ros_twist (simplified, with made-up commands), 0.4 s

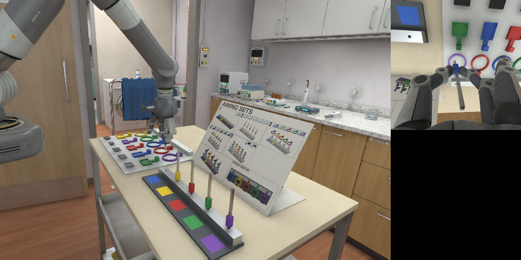R 578 -139 114, 7 5 -100, 26 96 6, 8, tips 0 -16 175, 30 103 174, 0 15 178, -30 100 175. Base. Camera -36 -833 431, 72 63 -29, 67 -74 5

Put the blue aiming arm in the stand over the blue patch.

twist: {linear: {x: -0.142, y: -0.179, z: -0.019}, angular: {x: 0.02, y: -0.01, z: -0.02}}
gripper: {position: 0.000}
thumb: {thumb_x: 0.000, thumb_y: 0.000, thumb_z: 0.000}
index: {index_x: 0.000, index_y: 0.000, index_z: 0.000}
middle: {middle_x: 0.000, middle_y: 0.000, middle_z: 0.000}
ring: {ring_x: 0.000, ring_y: 0.000, ring_z: 0.000}
cmd_vel: {linear: {x: 0.000, y: 0.000}, angular: {z: 0.000}}
